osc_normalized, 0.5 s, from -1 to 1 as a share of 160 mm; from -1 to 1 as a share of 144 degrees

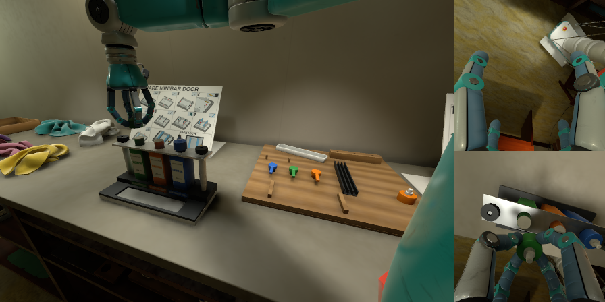R 608 -218 1004, -1 0 -100, -100 8 1, 26, tips 0 -21 122, 21 0 122, 0 19 123, -19 0 123. L 347 300 1219, 0 0 -100, 0 -100 0, 126, tips 0 73 123, 73 0 123, 0 -73 123, -73 0 123. Base. Head -46 23. Camera 142 -66 1109, 64 -66 -39, -72 -70 0

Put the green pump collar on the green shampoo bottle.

[0.032, 0.032, -0.112, 0.000, 0.000, 0.000, 0.81, 0.000, 0.000, 0.000, 0.000, 0.000, 0.000, 0.000, 0.000, 0.000, 0.000, 0.000, 0.000, 0.001, 0.000, 0.000, 0.000, 0.000, 0.000, -1.00, 0.000, 0.000, 0.000, 0.000, 0.000, 0.000, 0.000, 0.000, 0.000, 0.000, 0.000, 0.000, 0.000, 0.000, 0.000, 0.000, 0.000]
